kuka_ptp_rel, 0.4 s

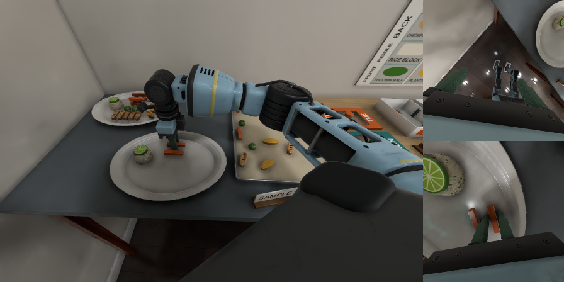R joints 108 25 -80 79 81 -95 -3, 585 -141 20, 0 0 -100, 82 -57 0, 23. L joints 150 53 -80 112 125 -114 68, 374 256 310, -1 0 -100, 0 -100 0, 110. Torso joints 400. Base. Head -32 45. Camera 185 -43 427, 60 -37 -71, -53 -85 0

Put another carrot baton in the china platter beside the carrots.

R: PTP_REL {A1 4.63, A2 2.73, A3 0.42, A4 0.60, A5 3.72, A6 -2.70, A7 4.05}
R: GRIP(18.6)
L: PTP_REL {A1 0.32, A2 -0.17, A3 0.15, A4 -0.26, A5 0.18, A6 -0.24, A7 0.07}
SET_torso({t1 -2.0})
